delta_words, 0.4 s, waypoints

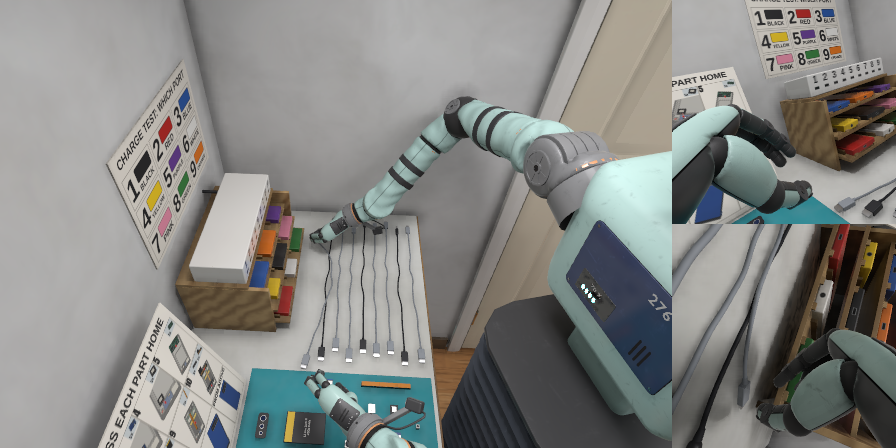R -50 839 793, -56 65 52, -66 2 -75, 11, tips 13 22 104, 13 55 105, 5 37 62. L -9 733 328, -16 69 70, 84 47 -26, 26, tips 13 -20 104, 18 -58 105, 4 -58 105. Base. Camera 875, 0 71 70, 100 0 0

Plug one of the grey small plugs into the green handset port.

R left 4 down 10 away 8 tipaway 3 cw 9 tipleft 4 open 1t500501500i500499500m500501501 L right 1 open 1t500500500i500500500m500501500 B500500500
